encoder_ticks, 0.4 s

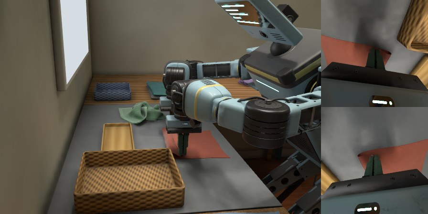R joints 115 28 -79 102 83 -98 -15, 506 -102 28, 0 0 -100, -100 4 0, 2. L joints 123 30 -89 101 89 -91 -21, 514 112 27, -1 0 -100, 100 -4 -1, 3. Torso joints 285. Base. Camera 720 987 472, -14 -94 -31, -99 14 2
3356,2370,1155,3213,2996,929,1874,2,3447,2388,1038,3197,3060,1012,1809,3,285,0,0,2048

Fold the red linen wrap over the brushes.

3356,2371,1155,3213,2996,929,1874,22,3447,2388,1038,3198,3060,1012,1809,22,285,0,0,2048
